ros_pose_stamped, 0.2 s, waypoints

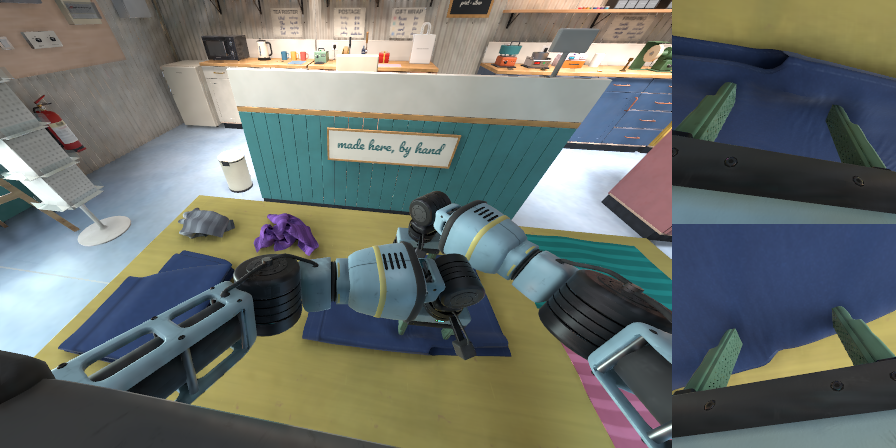R 611 -146 828, 0 0 -100, -5 100 0, 90. L 412 -159 828, -1 -1 -100, -5 100 -1, 90. Base. Head 9 43. Camera 171 12 1369, 72 11 -68, 15 -99 0
right_pose: {position: {x: 0.6113, y: -0.1457, z: 0.8276}, orientation: {x: -0.023, y: 1.000, z: 0.001, w: 0.001}}
right_gripper: {position: 0.0904}
left_pose: {position: {x: 0.4125, y: -0.1587, z: 0.8280}, orientation: {x: 0.024, y: -1.000, z: 0.003, w: 0.004}}
left_gripper: {position: 0.0903}
base: {forward: 0.0000, left: 0.0000, turn_left: 0.000}
head: {pan: 0.149, tilt: 0.749}

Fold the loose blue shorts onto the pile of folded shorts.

right_pose: {position: {x: 0.6116, y: -0.1458, z: 0.8238}, orientation: {x: -0.024, y: 1.000, z: 0.001, w: 0.001}}
left_pose: {position: {x: 0.4123, y: -0.1591, z: 0.8242}, orientation: {x: 0.023, y: -1.000, z: 0.004, w: 0.003}}
base: {forward: -0.0001, left: 0.0000, turn_left: 0.000}
